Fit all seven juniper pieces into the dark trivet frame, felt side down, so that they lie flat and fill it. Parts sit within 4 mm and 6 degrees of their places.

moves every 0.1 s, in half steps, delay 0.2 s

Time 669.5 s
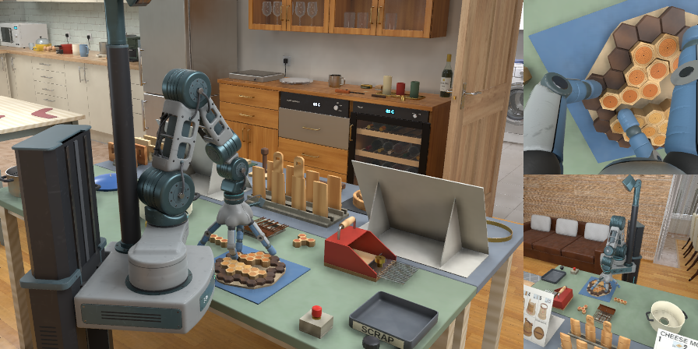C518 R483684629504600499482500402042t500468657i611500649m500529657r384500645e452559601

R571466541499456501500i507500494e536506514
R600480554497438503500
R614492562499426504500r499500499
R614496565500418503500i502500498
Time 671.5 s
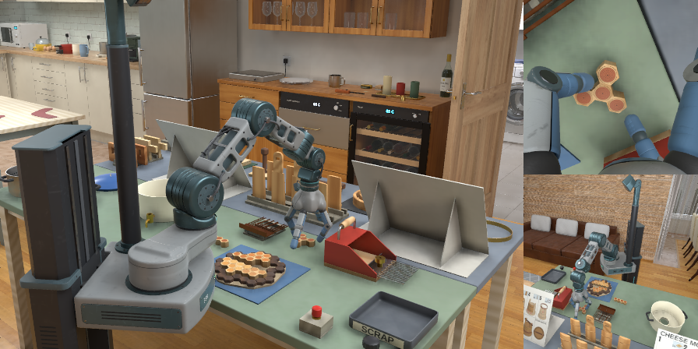C518 R539688660500600500590500457062t500459657i624500638m500540657r376500638e496582620

hold
hold
R500502500t500504500m500495500
hold
Rt500504500m500495500
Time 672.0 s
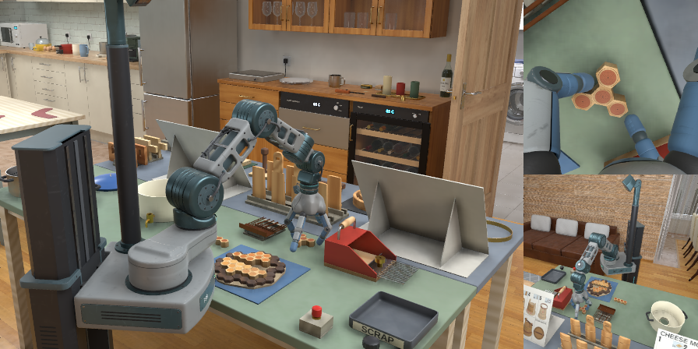C518 R539689660500600500590500457062t500459657i624500638m500540657r376500638e496582620

Rt500504500m500495500
R501500499t500504500m500495500
Rt500504500m500495500
Rt500501499m500498499
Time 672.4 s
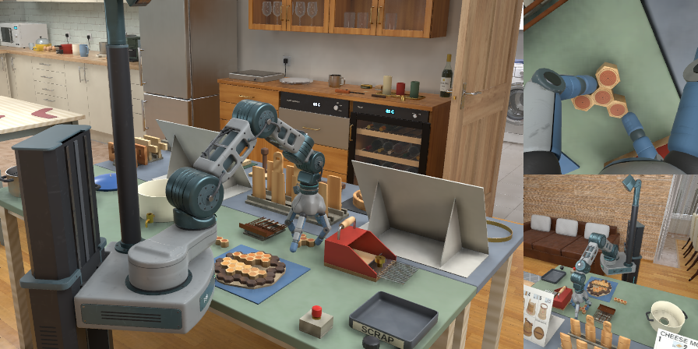C518 R539689660500600500590500457051t500464657i624500638m500534657r376500638e496582620

R500492500t500504498i498500502m500493497r502500502
R500482500500498500500i494500505m500492497r506500505
R499468499500494500500t500505499i493500506r507500506
R495458493500486500500i493500506r507500506
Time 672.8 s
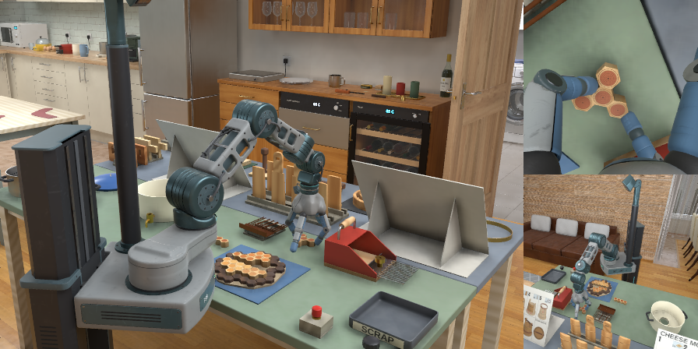C518 R539689660500600500590500457048t500466657i624500639m500533657r376500638e496582619

R483448474500470500500i493500505r507500505
R465446449500454500500i493500505r507500505
R449458426500440500500e450440448
R438474413499432501500i493500504r507500504
